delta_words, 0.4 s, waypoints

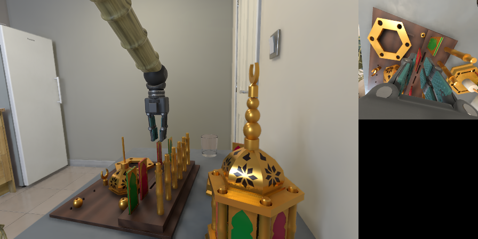R -85 174 709, 0 100 0, 98 0 -22, 22. Base. Camera 334, 0 16 99, 100 3 0

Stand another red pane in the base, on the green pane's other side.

R down 30 away 1 tipaway 0 B500500500
